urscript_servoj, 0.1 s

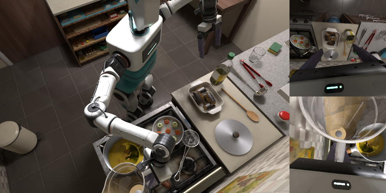R joints 129 63 -119 72 -101 101 -54, 477 -605 1145, 3 -41 -91, -82 52 -26, 17. L joints 127 41 -86 107 -72 93 -129, 439 134 1231, 36 -11 -93, 31 95 0, 128. Torso joints 400. Base. Camera 492 -654 1978, -25 41 -88, 86 51 -1
servoj([2.2592, 1.1027, -2.0775, 1.2588, -1.7598, 1.7708, -0.9486]) # right
rq_move(222) # right
servoj([2.2118, 0.7189, -1.5085, 1.8740, -1.2541, 1.6314, -2.2440]) # left
rq_move(0) # left
set_torso([0.400])
set_base([0.000, 0.000, 0.0000])

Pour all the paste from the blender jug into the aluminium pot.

servoj([2.1529, 1.0944, -2.1136, 1.1859, -1.7651, 1.7530, -0.9929]) # right
rq_move(255) # right
servoj([2.2116, 0.7207, -1.5084, 1.8751, -1.2539, 1.6315, -2.2443]) # left
set_base([0.000, 0.000, -0.0002])
